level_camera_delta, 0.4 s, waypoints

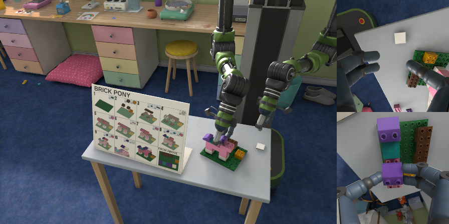R 177 744 690, 3 100 1, 60 -2 80, 27, tips 0 -23 129, 12 22 130, -12 21 130. L 355 745 767, 0 100 1, -61 1 -79, 43, tips 0 31 130, 12 -29 131, -12 -29 131. Base. Camera 848, -3 65 76, 100 5 0

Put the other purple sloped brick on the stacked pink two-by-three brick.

R500508501501499500485t500505497i500496499m500495498 L500500500500500500501t500500500i500500500m500500500 B500500500
